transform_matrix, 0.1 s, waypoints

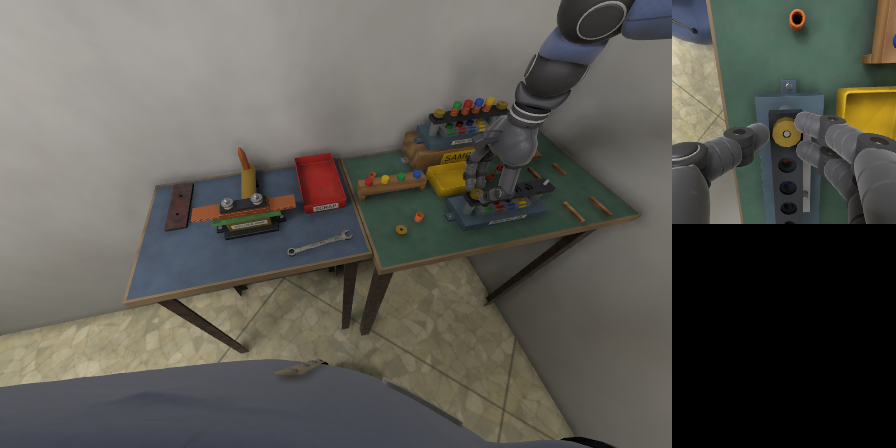R 636 -205 114, -1 -1 -100, 92 38 -1, 25, tips 0 -25 176, 15 19 178, -15 24 178. Base. Camera 127 15 555, 57 16 -80, 27 -96 0
matrix: -0.382 0.924 -0.006 0.636 0.924 0.382 -0.007 -0.205 -0.004 -0.008 -1.000 0.114; gripper: 0.025; thumb: 0.000 -0.025 0.176; index: 0.015 0.019 0.178; middle: -0.015 0.024 0.178
base: 0.000 0.000 0.000

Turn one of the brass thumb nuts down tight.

matrix: -0.390 0.921 -0.004 0.635 0.921 0.390 -0.009 -0.200 -0.006 -0.007 -1.000 0.124; gripper: 0.037; thumb: 0.000 -0.030 0.177; index: 0.015 0.030 0.178; middle: -0.015 0.030 0.178
base: 0.000 0.001 0.000
